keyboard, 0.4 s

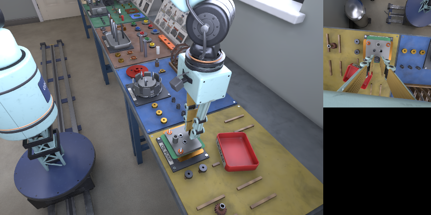R 99 495 422, 0 100 0, -36 0 93, 23. Camera 584, 0 69 72, 100 0 0

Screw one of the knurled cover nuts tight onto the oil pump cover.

> e13 z15
